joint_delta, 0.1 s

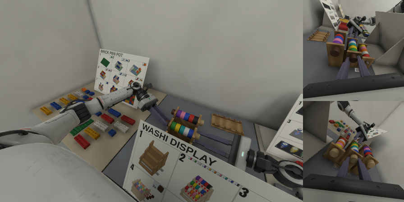R joints 34 43 -50 97 -64 42 -101, 478 -18 82, 18 94 -29, 87 -1 50, 31. L joints 48 44 -48 71 -56 85 -66, 480 152 87, -17 -88 -44, -94 1 34, 31. Torso joints 385. Base. Camera 142 44 515, 67 39 -63, 51 -86 0

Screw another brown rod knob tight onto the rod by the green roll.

R576479450435539583699489 L437545545605476390391490 B500500500
